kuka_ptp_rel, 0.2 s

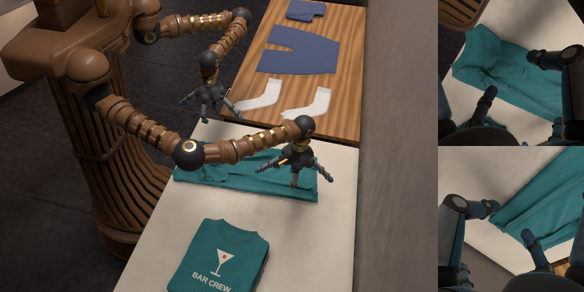R joints 26 84 -85 66 82 -92 -56, 851 -172 960, 1 0 -100, -9 100 0, 59, tips 0 -39 179, 144 0 159, 0 40 179, -146 0 157. L joints 37 89 -87 138 91 -93 5, 435 64 1011, 1 0 -100, 11 99 0, 78, tips 0 48 179, 146 0 158, 0 -49 179, -146 0 157. Torso joints 301. Base. Camera 814 -1178 2131, -18 67 -72, 96 26 0

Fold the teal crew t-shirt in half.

R: PTP_REL {A1 -0.28, A2 0.17, A3 -0.01, A4 -0.40, A5 -0.37, A6 0.21, A7 -4.84}
R: GRIP(49.9)
R: SET_thumb({thumb_x 0.0, thumb_y 1.8, thumb_z -2.9})
R: SET_index({index_x -2.0, index_y 0.0, index_z 1.9})
R: SET_middle({middle_x 0.0, middle_y -5.0, middle_z -4.3})
R: SET_ring({ring_x 3.1, ring_y 0.0, ring_z 3.1})
L: PTP_REL {A1 2.93, A2 -0.21, A3 0.45, A4 -3.07, A5 -0.30, A6 -0.56, A7 -12.63}
L: GRIP(56.8)
L: SET_thumb({thumb_x 0.0, thumb_y -7.7, thumb_z 0.0})
L: SET_middle({middle_x 0.0, middle_y 6.2, middle_z 0.1})
